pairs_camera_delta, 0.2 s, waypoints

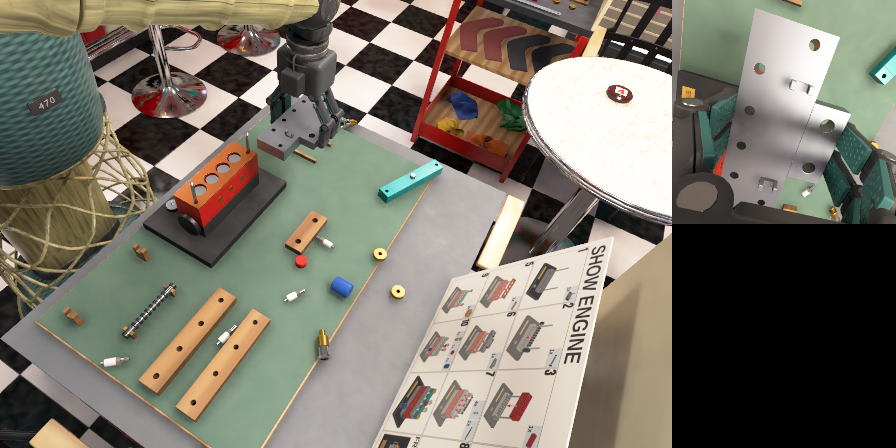R -57 -177 799, -9 59 80, 86 45 -24, 86. Base. Camera 724, 10 -59 -80

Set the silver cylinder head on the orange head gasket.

position x=-47 y=+5 z=-38 rotation rx=+0.1 ry=-0.6 rz=+0.4 grip=-10 | base forward=+0 left=+0 turn_left=+0.0
